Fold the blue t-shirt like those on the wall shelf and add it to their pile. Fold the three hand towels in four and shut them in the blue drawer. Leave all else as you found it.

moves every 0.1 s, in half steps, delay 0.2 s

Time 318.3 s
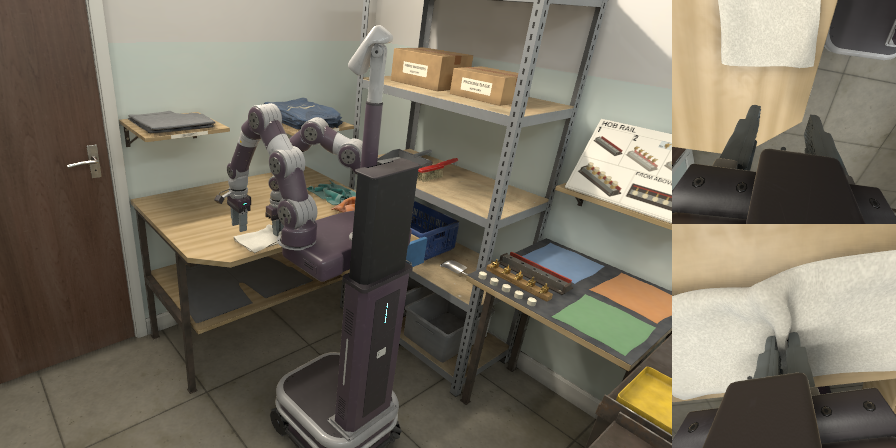C525 R455728706500600500576500565010e491612693 L421706667500600500562500421050e451591639

R510442500500500500495
R510442500
R510442500
R508442499
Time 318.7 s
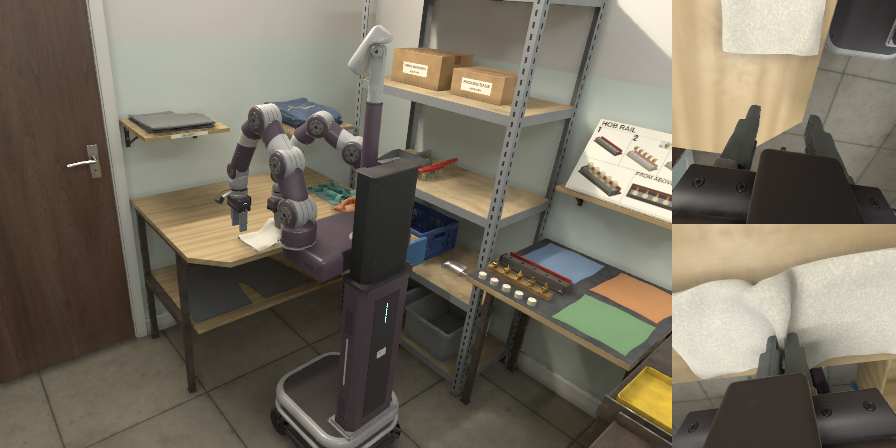C525 R456718706499600501576500565009e497604691 L421706667500600500562500421050e451591639

R508442499
R510442500
R510442500
R509442501
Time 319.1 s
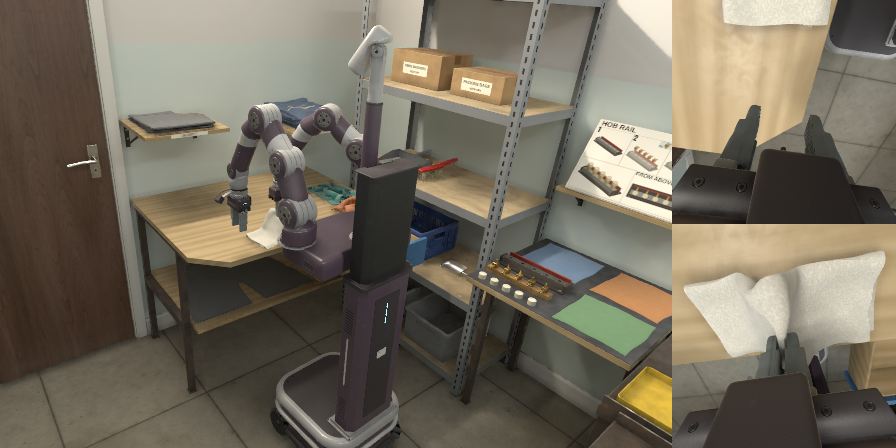C525 R458706706499600501576500565009e504597689 L421706667500600500562500421050e451591639

R510442500
R508442499
R508442499
R510446500
